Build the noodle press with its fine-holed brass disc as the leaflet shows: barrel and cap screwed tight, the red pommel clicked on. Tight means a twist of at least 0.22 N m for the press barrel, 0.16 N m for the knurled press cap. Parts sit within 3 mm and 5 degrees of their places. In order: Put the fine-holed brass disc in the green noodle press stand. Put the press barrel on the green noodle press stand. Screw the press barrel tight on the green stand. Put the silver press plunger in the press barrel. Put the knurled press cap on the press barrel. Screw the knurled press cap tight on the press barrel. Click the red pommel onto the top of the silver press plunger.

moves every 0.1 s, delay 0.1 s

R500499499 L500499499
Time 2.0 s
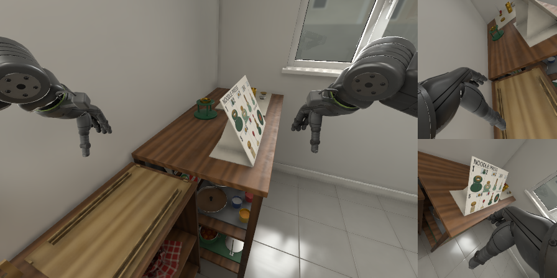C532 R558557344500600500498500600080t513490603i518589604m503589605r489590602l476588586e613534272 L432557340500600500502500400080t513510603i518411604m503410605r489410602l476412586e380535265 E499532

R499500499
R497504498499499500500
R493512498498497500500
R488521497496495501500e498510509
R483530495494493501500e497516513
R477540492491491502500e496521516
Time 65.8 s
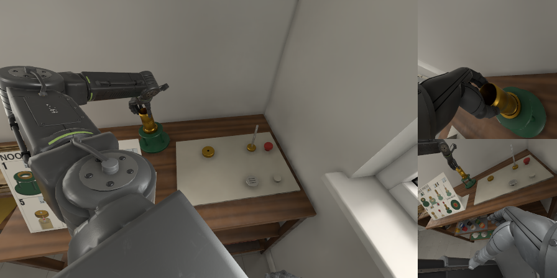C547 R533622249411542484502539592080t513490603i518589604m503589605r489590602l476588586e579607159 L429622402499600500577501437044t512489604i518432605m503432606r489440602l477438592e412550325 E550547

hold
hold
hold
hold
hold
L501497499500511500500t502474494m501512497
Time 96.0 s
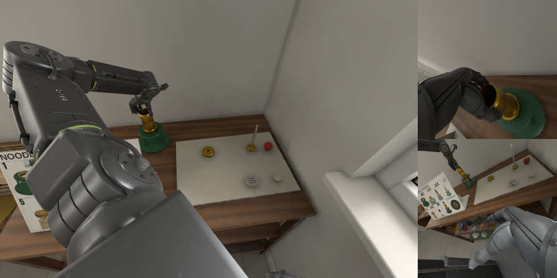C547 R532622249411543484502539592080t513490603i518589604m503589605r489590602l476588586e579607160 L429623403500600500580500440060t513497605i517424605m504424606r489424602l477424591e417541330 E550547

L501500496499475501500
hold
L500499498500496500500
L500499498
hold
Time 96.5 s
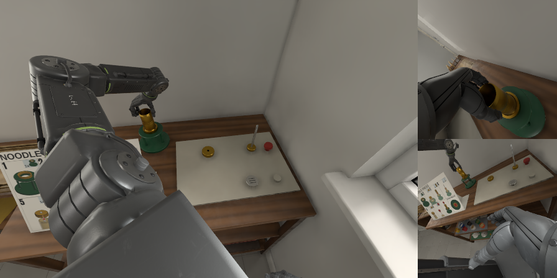C547 R532622249411542484502539592080t513490603i518589604m503589605r489590602l476588586e579607160 L429623402499600499596500474060t513497605i517424605m504424606r489424602l477424591e421549334 E550547

hold
Lt500497500i500502500m500503500r500503500l500503500
L499498499500501500500t500495500i500505500m500505500r500505500l500505500
L499498499500502500500t500495500m500505500r500505500l500504500
Lt500495500i500505500m500505500r500505500l499501499
L499499498500503500500t500496500i500505500m500505500r500505500l499498499
L500499498500505500500t500496500i500505500m500505500r500505500l499497498
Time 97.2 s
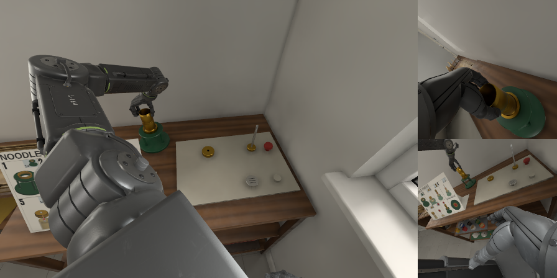C547 R532622249411542484502539592080t513490603i518589604m503589605r489590602l476588586e579607160 L429623402500600499596500472050t513492605i517429605m504430606r489430602l478432593e421548334 E550547

L500499498501509500500t500499500i501500500m500501500r500504500l499499498
L500499498501515500500t500490499i500503500m500502499l499502498
L500499498500525500500t500481497i500508499m500504498
L500499499500536500500t500476496i499512499m500506499
L499499499500548500500m500507499
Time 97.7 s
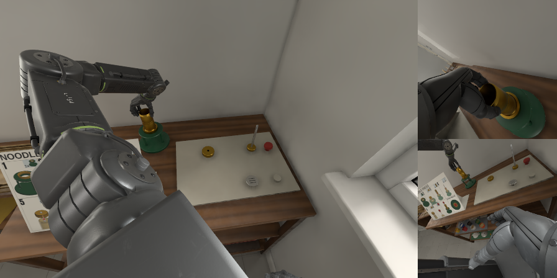C547 R532622249411542484502539592080t513490603i518589604m503589605r489590602l476588586e579607160 L429623402499600500591501457046t514490604i518431605m503431605r489436602l477434592e419545332 E550547

L499499499500557500500t500477496i500513499m500509499r500502500l500502500
L499499498500562500500i500513498
L499499498500561500500i500512498r500502500
L499499498500553499500t500476495
L498499498500541499500
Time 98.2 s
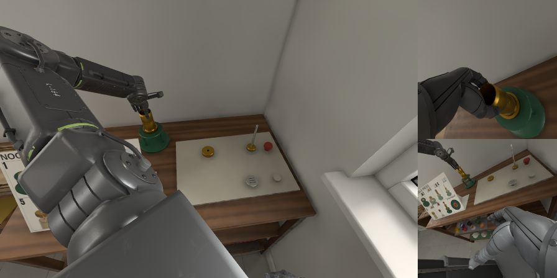C547 R532622249411542484502539592080t513490603i518589604m503589605r489590602l476588586e579607160 L429623403499600500537500407045t513490605i518433605m503432605r489437602l477436592e415534326 E550547

L498499499501526500500
hold
hold
hold
hold
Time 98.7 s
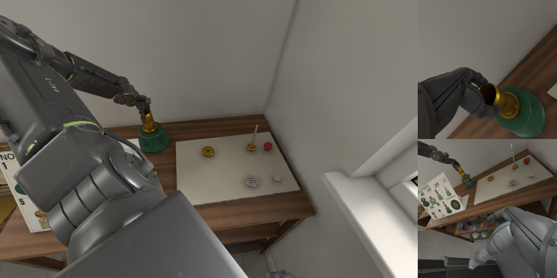C547 R532622249411542484502539592080t513490603i518589604m503589605r489590602l476588586e579607160 L429623402499600500500500400044t514489604i518432605m503432606r489438602l477436592e416530325 E550547

hold
L499499499
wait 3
Lt499486498i499508499m501505499
L499499500500499500500t500498500i500501500m500501500
L499499500500496500500t500501500i500499500m500499500r500499500l500499500
L499499499500492500500t500501500i500498500m500498500r500498500l500498500
L499499499500484500500t500501500i500498500m500497500r500497500l500497500
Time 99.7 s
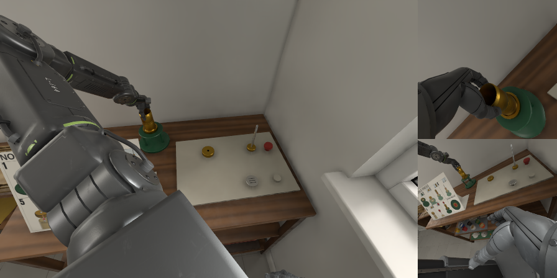C547 R532622249411542484502539592080t513490603i518589604m503589605r489590602l476588586e579607160 L429623403499600500501500400047t514492605i518431605m503431606r489438602l477436592e416530325 E550547

L500499499500473500500t500501500i500497500m500497500r500497500l500497500
L500499499500457500500t499507500i500493500m500493500r500489500l500491500
L500498499501443500500t499505500i500495500m500495500r500489500l500489499
L501498499501433500500t499503500
L501498499501431501500l501498499
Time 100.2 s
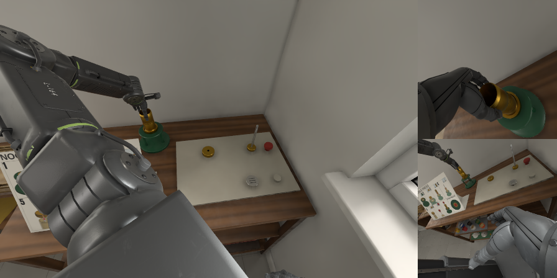C547 R532622249411543484502539592080t513490603i518589604m503589605r489590602l476588586e579607160 L429623403500600499543499410060t513497605i518424605m503424606r489427602l476425592e415534326 E550547

L501499498500438501500
L501499497500449501500
L501499497499467501500l500501501
hold
hold
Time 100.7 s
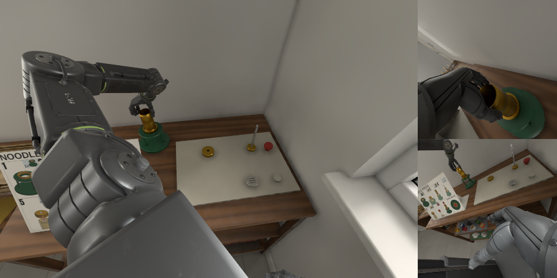C547 R532622249411542484502539592080t513490603i518589604m503589605r489590602l476588586e579607160 L429623403500600500595500468061t513498605i518424605m503424606r489424602l477423591e420547333 E550547

L500500497500498500500l500499500
L500499498
hold
hold
Lt500495500i500505500m500505500r500505500l500505501
L500499499500501500500l500505501
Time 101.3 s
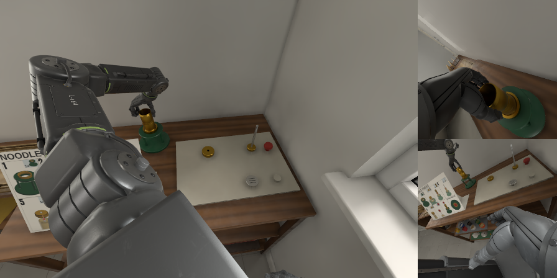C547 R532622249411542484502539592080t513490603i518589604m503589605r489590602l476588586e579607160 L429623402499600499597500474061t513498605i518424605m503424606r489424602l477423591e421549334 E550547

L500499499500502500500i500505500m500505500r500505500l500504500
Lt499496500i500505500m500505500r500505500l499500499
L499499499500503500500t499496500i500505500m500505500r500505500l499498498
L500499499500505500500t500496500i499500500m500506500r500505500
L500499498501509500500t500496500i500502500m500501499r500504500l499502498
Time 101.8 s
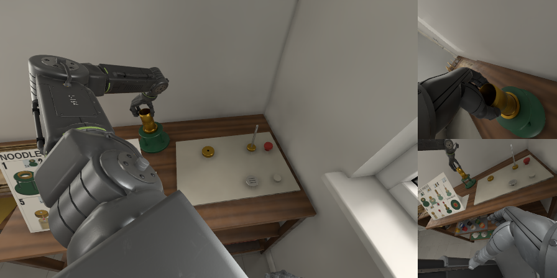C547 R532622249411542484502539592080t513490603i518589604m503589605r489590602l476588586e579607160 L429623402499600499596500472049t513492605i518430605m503431606r489432602l478432593e421548334 E550547

L500499498501515500500t501487499i500506500m500503499l500504499
L500499498500525500500t501479497i500511499m501505499l500504500
L500499499500536500500t501477496i500512499m501507499
L499499499500548500500t500477495i499513498m501509498r500502500l500502500
L499499499500557499500l500502500
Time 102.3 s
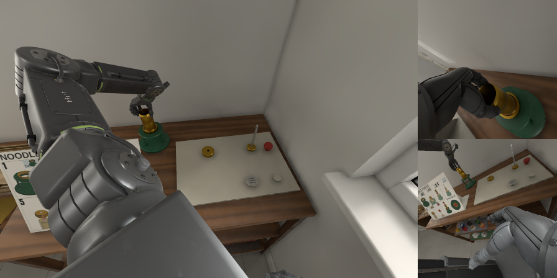C547 R532622249411542484502539592080t513490603i518589604m503589605r489590602l476588586e579607160 L429623403499600500588501453045t513490605i518432606m503431605r489436602l477434591e418543331 E550547

L499499498500562499500t501476495
L499498498500561500500
L499498498500553500500
L499498498501541500500
L499498499501526500500
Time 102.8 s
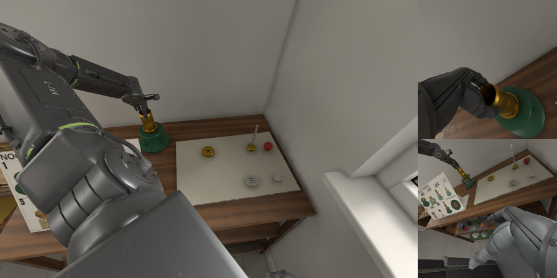C547 R532622249411542484502539592080t513490603i518589604m503589605r489590602l476588586e579607160 L429623403499600499522500403045t514490604i517433605m503432605r489438602l477436591e415532325 E550547

hold
hold
Lt498476496
hold
hold
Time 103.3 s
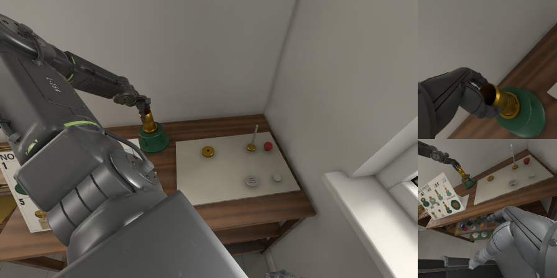C547 R532622249411542484502539592080t513490603i518589604m503589605r489590602l476588586e579607160 L429623402499600500500500400045t514490604i517432605m503432605r489438602l477436591e416529325 E550547

Lt499488499i500506500m500504500
L499499500500499500500t501500500i499500500m500501500
L499499499500496500500t500501500i500499500m500499500r500499500l500499500
L499499499500492500500t500501500i500498500m500498500r500498500l500498500
L500499499500483499500t500501500i500498500m500497500r500497500l500497500
L500499499500473500500t500502500i500497500m500497500r500496500l500496500
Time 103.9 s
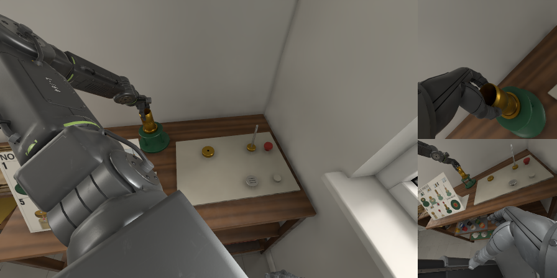C547 R532622249411542484502539592080t513490603i518589604m503589605r489590602l476588586e579607160 L429623403499600500503500400049t514493605i518431605m503431605r489437602l477435591e416530325 E550547

L500499499501457500500t499507500i500494500m500494500r500488500l500489500
L500498499501443501500t499505500i500495500l500489499
L501498500501433501500t499502500l500494499
L500498499501431501500
L501499498500438501500
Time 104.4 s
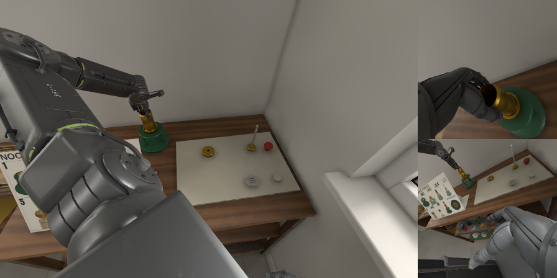C547 R532622249411543484502539592080t513490603i518589604m503589605r489590602l476588586e579607160 L429623403500600500560500420061t513498605i517425606m503424605r489425602l477424591e416537327 E550547

L501499497500449501500
L501499496499467500500l500497499
hold
hold
hold
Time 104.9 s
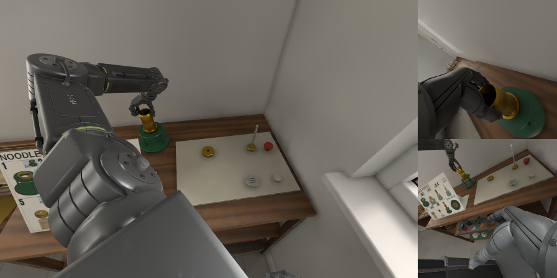C547 R532622249411542484502539592080t513490603i518589604m503589605r489590602l476588586e579607159 L429623402500600500596500472060t513497605i517424605m503424605r489424602l477423591e421548333 E550547

hold
hold
Lt499496500i500504500m500505500r500505500l500505501
L500499499
L500499499501501500500i500504500m500505500r500505500l500505500
L500499499501502500500t500497500i500504500m500505500r500505500l500505500
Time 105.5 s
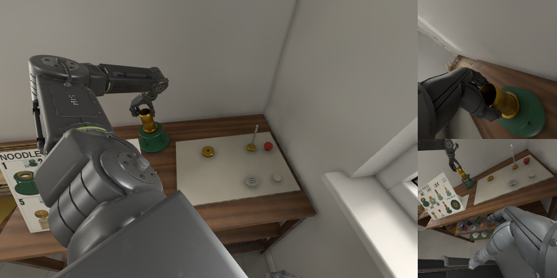C547 R532622249411542484502539592080t513490603i518589604m503589605r489590602l476588586e579607160 L429623402500600499596500473054t512495605i517427605m503428605r489428602l477427592e421548334 E550547

L499499499500503500500t500497500i500504500m500505500r500505500l500505500
L500499499500505500500t500497500i500505500m500505500r500505500l500505500
L500499499500509500500t500497500i500499500m500500499r500505500l500505500
L501499498500515500500t500493499i500503499m500502499r500503500l500502500
L500499498500525500500t501484498i500508499m501504499r500501500
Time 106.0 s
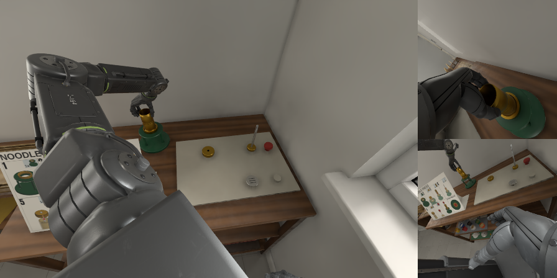C547 R532622249411542484502539592080t513490603i518589604m503589605r489590602l476588586e579607160 L429623403500600500595500469048t513492605i517431606m503432606r489435602l477434592e421547333 E550547

L500499499500536500500t501478497i500512499m501508499
L499499499500548500500
L499499499500557500500t501477496i500513499m500510499r500503500l500502500
L499499498500562500500e488472480
L499499498500561499500t501476495i499512498
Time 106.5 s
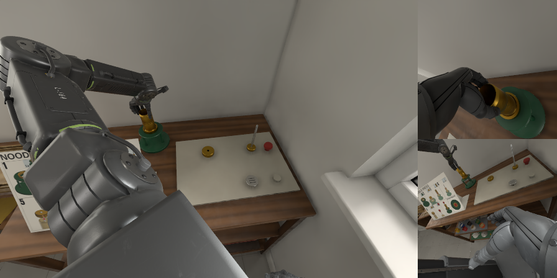C547 R532622249411542484502539592080t513490603i518589604m503589605r489590602l476588586e579607160 L429623403499600500572500431045t513490605i518433605m503432605r489437602l477435592e417538329 E550547

L499499498500553499500
L499499499501541499500
L499499499501526500500
hold
hold
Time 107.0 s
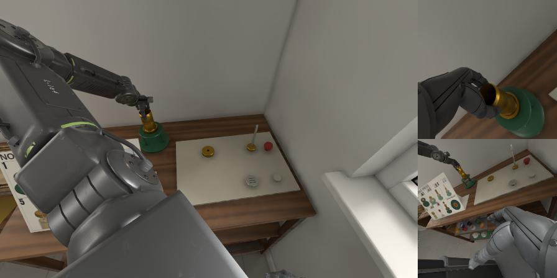C547 R532621249411542484502539592080t513490603i518589604m503589605r489590602l476588586e579607160 L429623403499600500504500400044t514490604i518433605m502433606r489439602l477437592e415531325 E550547

Lt498477496m502509498
hold
hold
Lt499488498i500506499m500504499
L499499499500498500500t501500500i499500500m499500500
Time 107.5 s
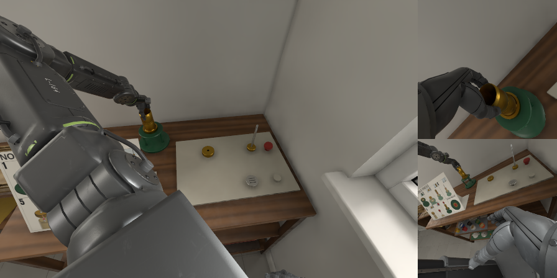C547 R532621249411542484502539592080t513490603i518589604m503589605r489590602l476588586e579607160 L429623403499600500499500400045t514491605i518433605m503433606r489439602l477437592e416530325 E550547

L499499499500496500500t500501500i500499500m499499500r500499500l500499500
L499499499500492500500t500501500i500498500m500498500r500498500l500498500
L500499499500483500500t500501500i500498500m500498500r500497500l500497500
L500499499500473500500t500502500i500497500m500497500r500496500l500496500
L500498499501457500500t499506500i500493500m500493500r500488500l500488499
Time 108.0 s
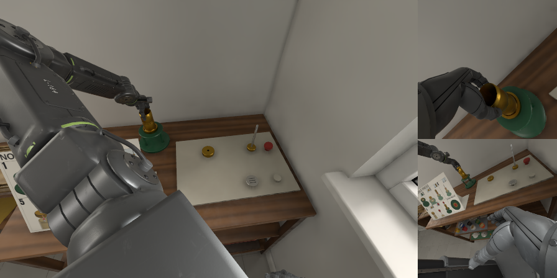C547 R532621249411542484502539592080t513490603i518589604m503589605r489590602l476588586e579607160 L429623403499600500505500400049t514493604i518431605m503431606r489438602l477436592e415531324 E550547

L500498499501443500500t499504500i500495500r500488500l500489499
L501498499501434501500t499502500r500491500
L501498499501431501500m501499500
L501499498500438501500
L501500497500449501500
